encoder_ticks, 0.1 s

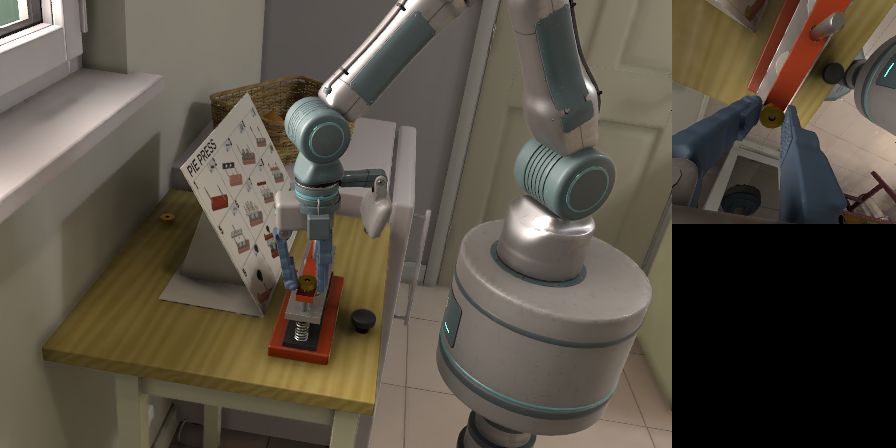R joints -29 22 118 2 45 -75, 413 216 146, -9 -3 -100, -97 -22 9, 28. Torso joints 170. Base. Camera 348 1070 710, 5 -88 -47, -99 -11 11
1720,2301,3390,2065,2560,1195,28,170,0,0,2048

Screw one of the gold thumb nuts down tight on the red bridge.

1727,2298,3399,2111,2535,1500,19,170,0,0,2048
